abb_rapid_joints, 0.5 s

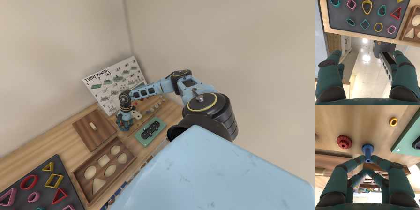R joints 53 56 -79 88 -85 58 19, 457 -220 60, -3 42 -91, -100 -6 0, 8, tips 19 -10 130, 19 14 131, -19 5 131, -19 -6 131. L joints -45 80 54 132 90 -101 125, 328 364 288, 0 0 -100, 0 -100 0, 112, tips 19 66 131, 19 -66 131, -19 -66 131, -19 66 131. Torso joints 874. Base. Head -56 51. Camera 96 -63 689, 35 -53 -77, -83 -56 0
T_ROB_R: MoveAbsJ [52.7,55.8,-79.4,87.6,-84.9,58.2,18.7], vmax, fine, tool0;
T_ROB_R: g_MoveTo 8.2;
T_ROB_R: Set_thumb [18.6,-10.4,130.5];
T_ROB_R: Set_index [18.6,14.0,130.6];
T_ROB_R: Set_middle [-18.6,4.7,131.1];
T_ROB_R: Set_ring [-18.6,-6.4,131.2];
T_ROB_L: MoveAbsJ [-45.1,79.8,53.7,132.4,90.2,-100.8,124.6], vmax, fine, tool0;
T_ROB_L: g_MoveTo 111.7;
T_ROB_L: Set_thumb [18.6,66.1,131.0];
T_ROB_L: Set_index [18.6,-66.1,131.0];
T_ROB_L: Set_middle [-18.6,-66.1,131.0];
T_ROB_L: Set_ring [-18.6,66.1,131.0];
Set_torso [874.0];
Set_base [0.0,0.0,0.0];
Set_head [-56.2,50.5];

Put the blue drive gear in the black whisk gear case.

T_ROB_R: MoveAbsJ [53.3,72.2,-77.2,105.5,-81.4,62.8,16.3], vmax, fine, tool0;
T_ROB_R: g_MoveTo 0.0;
T_ROB_R: Set_thumb [18.6,-3.2,127.1];
T_ROB_R: Set_index [18.6,2.2,126.0];
T_ROB_R: Set_middle [-18.6,-8.6,124.3];
T_ROB_R: Set_ring [-18.6,7.8,124.4];
T_ROB_L: MoveAbsJ [-45.1,79.7,53.8,132.6,90.2,-100.9,124.7], vmax, fine, tool0;
Set_base [0.0,-0.1,0.0];
